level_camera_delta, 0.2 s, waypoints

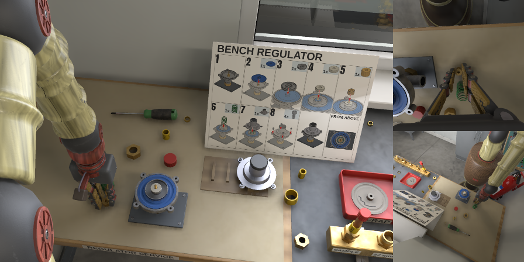R -228 926 500, 0 100 0, -99 0 12, 18. Camera 950, 0 79 61, 100 -1 0

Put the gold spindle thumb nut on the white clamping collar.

R500485500500500500492
